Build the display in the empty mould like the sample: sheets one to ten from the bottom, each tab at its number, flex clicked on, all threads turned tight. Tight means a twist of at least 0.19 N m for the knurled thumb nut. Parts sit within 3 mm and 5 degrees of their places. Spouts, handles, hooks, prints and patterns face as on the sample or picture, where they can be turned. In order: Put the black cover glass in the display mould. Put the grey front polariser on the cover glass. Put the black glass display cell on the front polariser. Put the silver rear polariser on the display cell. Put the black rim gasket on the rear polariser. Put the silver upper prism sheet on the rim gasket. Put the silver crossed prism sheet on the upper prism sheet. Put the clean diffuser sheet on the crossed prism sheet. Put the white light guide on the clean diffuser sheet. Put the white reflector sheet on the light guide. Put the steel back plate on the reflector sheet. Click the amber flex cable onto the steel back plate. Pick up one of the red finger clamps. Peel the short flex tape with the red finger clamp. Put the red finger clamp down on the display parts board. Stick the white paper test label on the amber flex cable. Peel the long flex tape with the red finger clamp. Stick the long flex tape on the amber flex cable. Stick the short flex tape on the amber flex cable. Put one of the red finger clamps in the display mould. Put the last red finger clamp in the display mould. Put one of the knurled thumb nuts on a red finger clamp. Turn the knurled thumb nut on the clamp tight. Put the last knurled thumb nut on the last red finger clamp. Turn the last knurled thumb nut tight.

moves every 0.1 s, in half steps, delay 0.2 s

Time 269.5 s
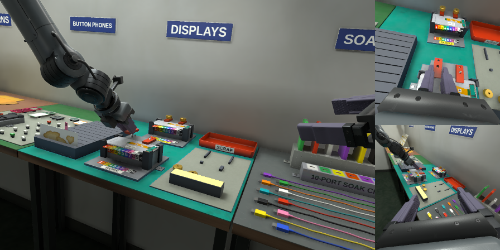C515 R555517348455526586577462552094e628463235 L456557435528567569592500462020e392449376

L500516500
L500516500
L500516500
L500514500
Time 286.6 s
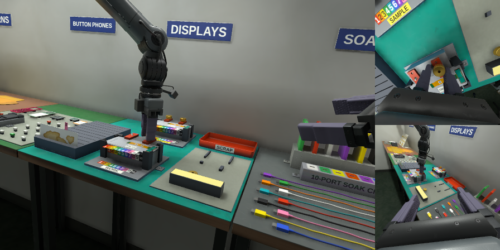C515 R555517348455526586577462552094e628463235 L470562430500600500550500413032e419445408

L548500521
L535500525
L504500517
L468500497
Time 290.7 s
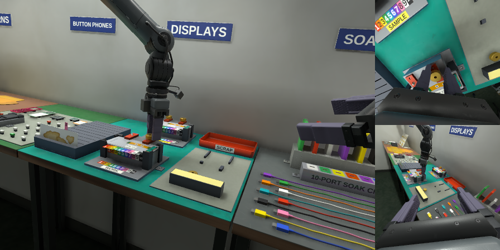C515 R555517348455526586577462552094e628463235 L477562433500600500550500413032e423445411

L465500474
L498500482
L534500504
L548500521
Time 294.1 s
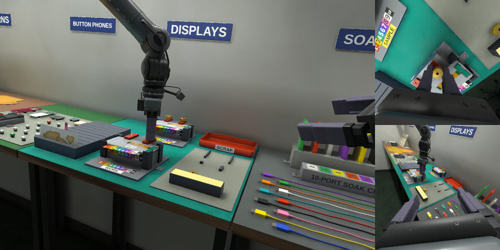C515 R555517348455526586577462552094e628463235 L473562431500600500514500401026e421444409

hold
hold
hold
hold
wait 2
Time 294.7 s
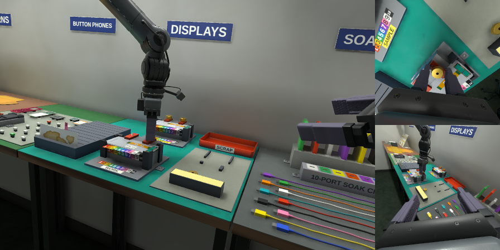C515 R555517348455526586577462552094e628463235 L473562431500600500513500401038e421444409

L501478498500496500504
L503458497500488500500
L505468497500478500500
L510490491500468500500
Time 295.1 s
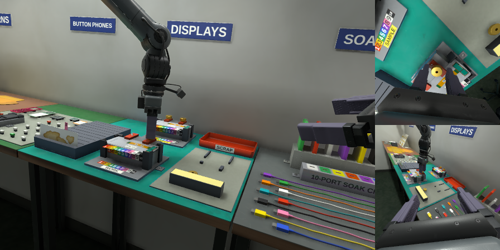C515 R555517348455526586577462552094e628463235 L474558431500600500515500401042e420443409

L514500488500464500500
L512500489500462500500
L512500491500462500500
L512500491498464500500
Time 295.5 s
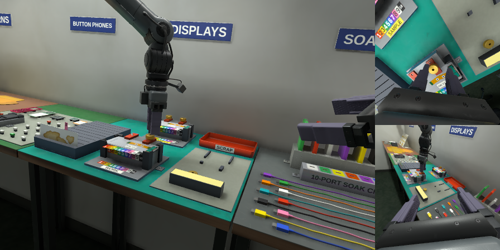C515 R555517348455526586577462552094e628463235 L476556429500600500539500408042e419442408

L512500489500464500500
L510500491500462500500
L510500489500462500500
L512500491500464500500
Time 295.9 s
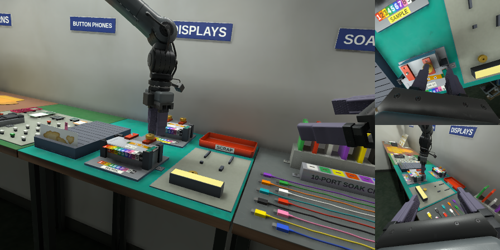C515 R555517348455526586577462552094e628463235 L478555427500600500560500420042e420444409

L512500491500464500500e507502504
L512500491500462500500e507502504
L512500491500462500500e502504501
L512502489500464500500e504508501
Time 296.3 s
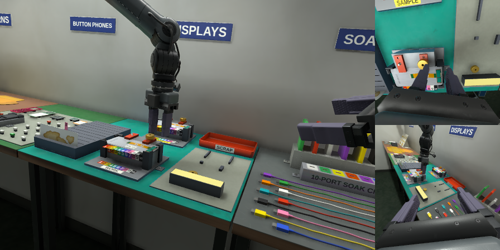C515 R555517348455526586577462552094e628463235 L481556425500600500583500444042e421445409

L512502489500464500500e507508502
L512502489500464500500
L510502491500464500500
L510502491500462500500
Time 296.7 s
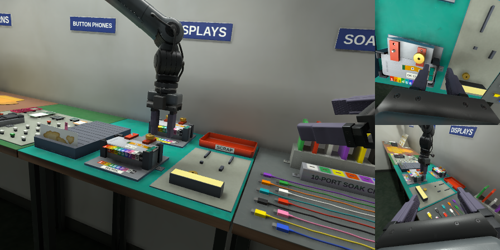C515 R555517348455526586577462552094e628463235 L483556423500600500595500470042e422447410

L512504491500462500500
L512504489500464500500
L512504489500464500500
L512504491500464500500
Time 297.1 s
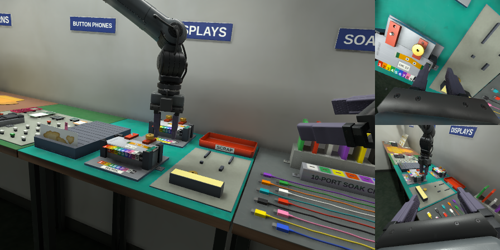C515 R555517348455526586577462552094e628463235 L486557421500600500600500498042e423449410

L512504491500464500500
L510504491500462500500
L510506489500462500500
L512506489500464500500e511508503
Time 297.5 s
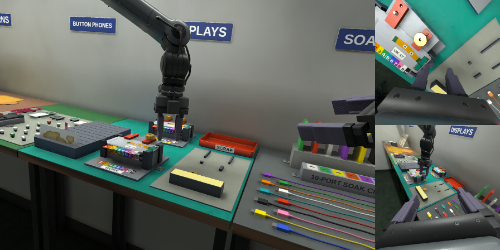C515 R555517348455526586577462552094e628463235 L488557419500600500597500522042e425451410

L512504491500464500500e512502505
L512504491500464500500e509504504
L510504489500462500500e508512500
L512506489500462500500
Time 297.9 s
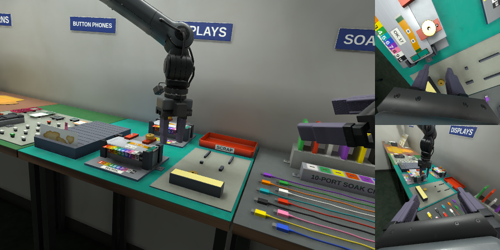C515 R555517348455526586577462552094e628463235 L491558416500600500587500549042e427453411

L512506491500464500500
L512504491500464500500
L512504489500462500500
L512504491500462500500
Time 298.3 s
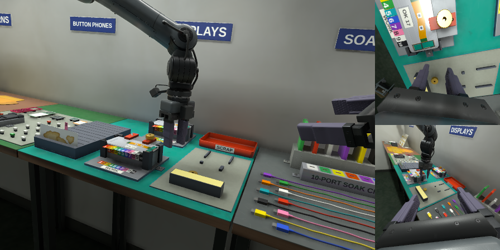C515 R555517348455526586577462552094e628463235 L494560414500600500567500574042e428456411

L510506491500464500500
L510506489500464500500
L512504489500464500500
L512504491500464500500
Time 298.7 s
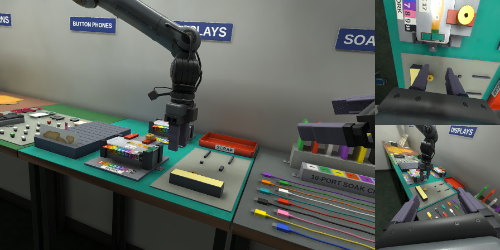C515 R555517348455526586577462552094e628463235 L496561412500600500546500589042e430459411

L512504491500462500500e511506503
L512504491500462500500
L512504491500464500500
L510506489500464500500
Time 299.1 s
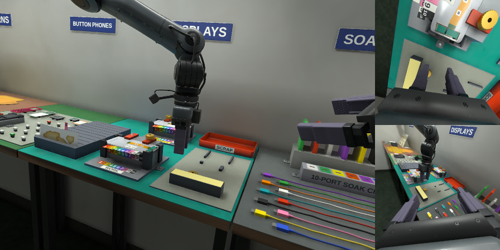C515 R555517348455526586577462552094e628463235 L499562410500600500515500599042e432461411

L510506489500464500500
L512504491500462500500
L512504491500462500500
L512506489500464500500
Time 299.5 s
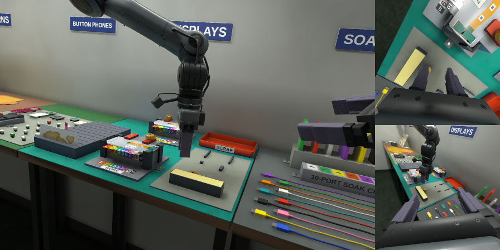C515 R555517348455526586577462552094e628463235 L501563408500600500491500600042e434464410

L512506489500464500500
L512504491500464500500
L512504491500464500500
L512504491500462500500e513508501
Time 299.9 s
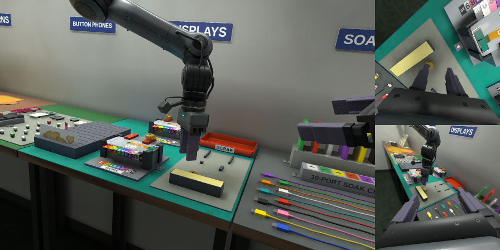C515 R555517348455526586577462552094e628463235 L504564405500600500463500593042e436467410

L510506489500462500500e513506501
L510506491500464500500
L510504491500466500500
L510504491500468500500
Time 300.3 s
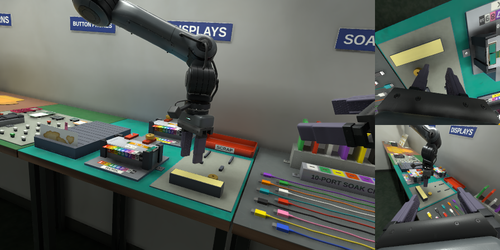C515 R555517348455526586577462552094e628463235 L506565403500600500438500578042e438469410

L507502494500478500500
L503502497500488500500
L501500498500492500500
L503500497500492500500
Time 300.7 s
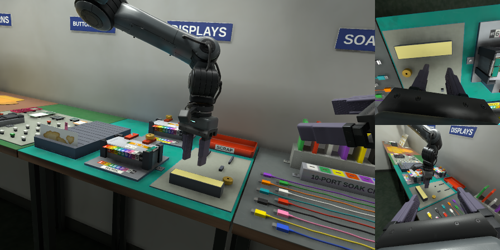C515 R555517348455526586577462552094e628463235 L508566402500600500421500561042e440471409

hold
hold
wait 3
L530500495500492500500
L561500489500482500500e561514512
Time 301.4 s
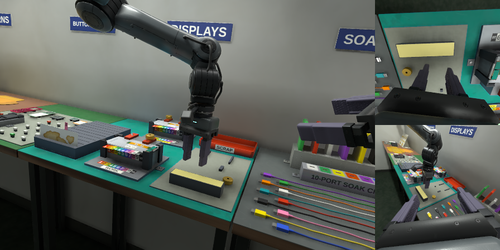C515 R555517348455526586577462552094e628463235 L509566401500600500418500558042e440472409

L587500485500474500500e590504522
L593500484500470500500e599504517
L579500487500476500500e580510506
L555500489500484500500e553510498
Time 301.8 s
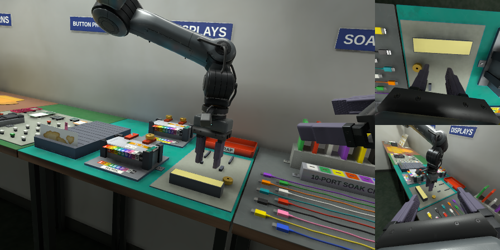C515 R555517348455526586577462552094e628463235 L520566399500600500412500547042e452473412

L526500496500492500500
hold
L500500500
hold
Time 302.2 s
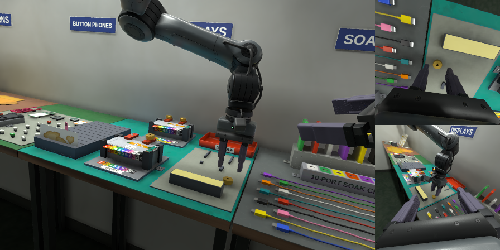C515 R555517348455526586577462552094e628463235 L533566397500600500406500535042e465475412

hold
hold
L498500500
hold
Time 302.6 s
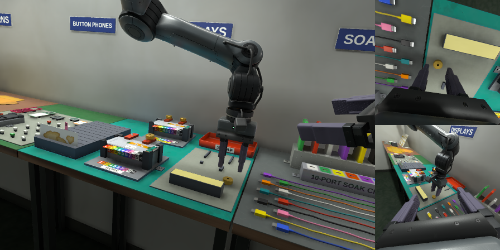C515 R555517348455526586577462552094e628463235 L533566397500600500406500535042e465475412

L500504500
L500528500
L498552500
L498552499
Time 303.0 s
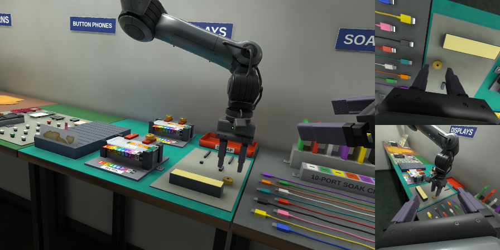C515 R555517348455526586577462552094e628463235 L533567397500600500406500535042e465475412

L500538500
L500520502
hold
hold
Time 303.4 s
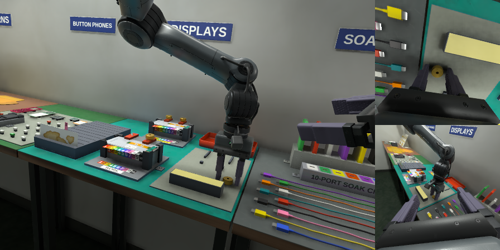C515 R555517348455526586577462552094e628463235 L533577397500600500406500535042e466480409

L500500500500498500460
L500500500500498500460
L500500500500500500460
hold
L500500500500500500461
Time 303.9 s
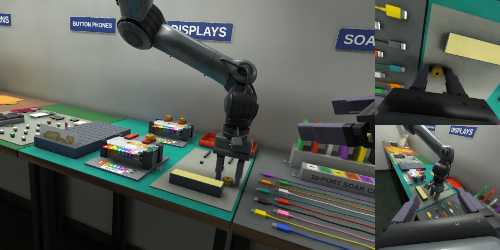C515 R555517348455526586577462552094e628463235 L533577397500600500406500534042e465480409

hold
hold
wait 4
L495470503
L483442508e480470519
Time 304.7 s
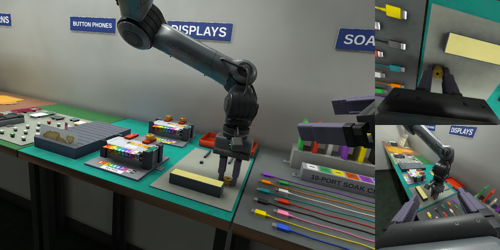C515 R555517348455526586577462552094e628463235 L533577397500600500406500535026e465480409

L455444525500496500500e451464520
L427460540500492500500e425466512
L412470546500490500500e410466503
L413474548500492500500
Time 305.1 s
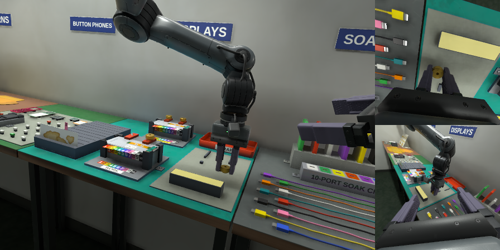C515 R556517348455526586577462552094e628463235 L528568400500600500406500534026e460475412

L415474547500492500500
L415472547498490500500
L413474548498490500500
L413474548500492500500
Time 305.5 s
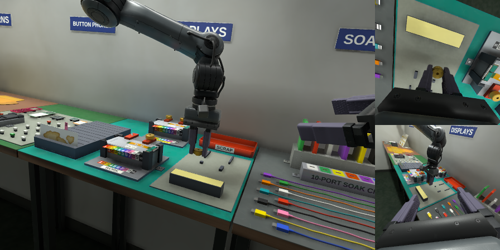C515 R555517348455526586577462552094e628463235 L509562410500600500404500527026e440468411

L410476546500492500500e430458476
L411478548500492500500
L411486550500490502500
L411494548500490502500
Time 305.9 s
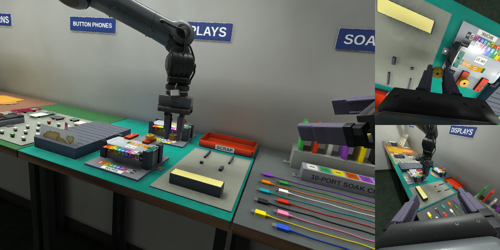C515 R555517348455526586577462552094e628463235 L492557419500600500402500521026e423459406

L411500548502492500500
L412504546502492500500
L427514538500492500500
L447522529500494500500
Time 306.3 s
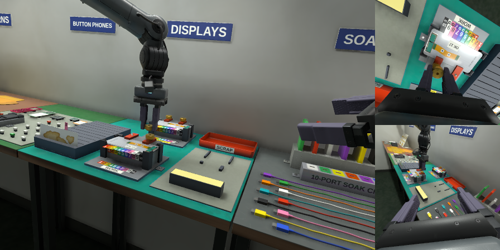C515 R555517348455526586577462552094e628463235 L469554431500600500401500514026e411454399

L473516515
hold
L500500502
hold
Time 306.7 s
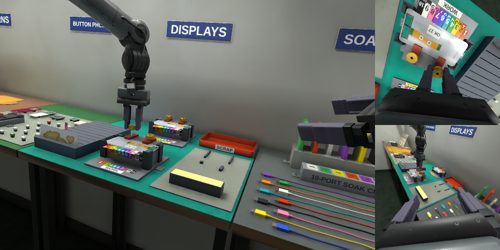C515 R555517348455526586577462552094e628463235 L457557438500600500400500509026e408453396

L500500500
hold
hold
L500508500
L502514500
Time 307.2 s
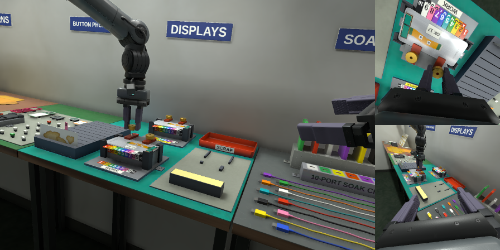C515 R555517348455526586577462552094e628463235 L457558438500600500400500509026e408453396

L502516500
L500512500
L500506500
hold
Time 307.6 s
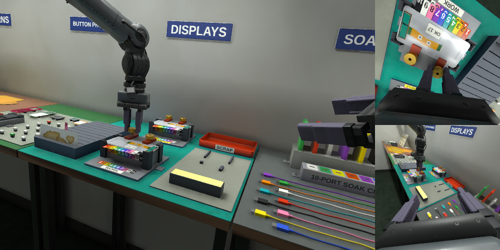C515 R555517348455526586577462552094e628463235 L457560438500600500400500509026e409454397

L500500500
hold
L500500500500508500500e503494505
L500498500498544500500e504490507
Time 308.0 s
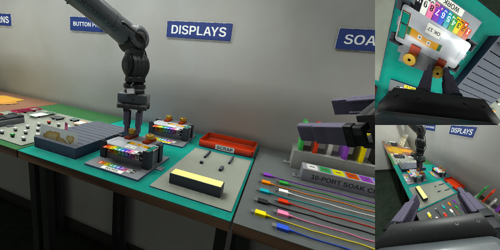C515 R555517348455526586577462552094e628463235 L457561438500600500400500509026e409454397

L500498500498584500500
L500498500500602500500
L500498500500604500500
L500498500500604500500e504488507
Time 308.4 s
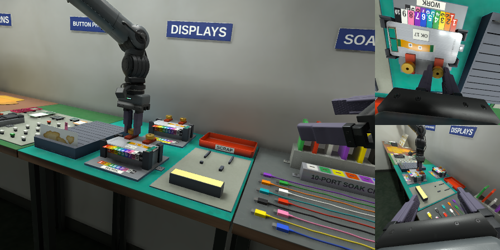C515 R555517348455526586577462552094e628463235 L457561438500600500409500542026e409453398

L500498500500604500500
L500498500500604500500
L500498500500606500500
L500498500500606500500e504488507
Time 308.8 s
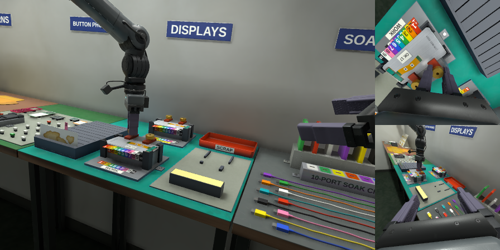C515 R555517348455526586577462552094e628463235 L457561438500600500476500597026e410451399

L500498500500604500500
L500498500500604500500
L500498500500606500500
L500498500500606500500e506486509
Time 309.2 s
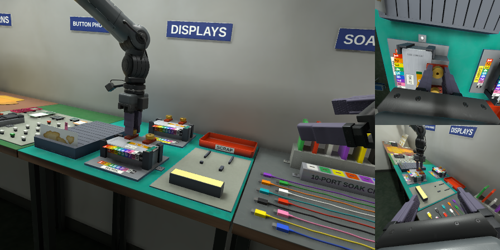C515 R555517348455526586577462552094e628463235 L457561438500600500553500585026e410449400

L500498500500604500500
L500498500500604500500
L500498500500606500500
L500498500500606500500
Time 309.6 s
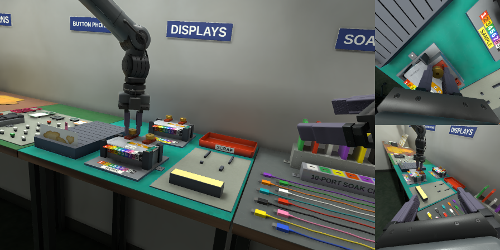C515 R555517348455526586577462552094e628463235 L457561438500600500598500521026e411447401

L500498500500604500500e506482509
L500498500500604500500
L500498500500598500510
L500498500500560500507
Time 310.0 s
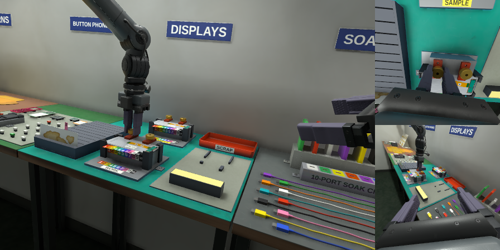C515 R555517348455526586577462552094e628463235 L457561438500600500583500444026e412444403

L500498500500520500500
hold
L500500500
L500502500
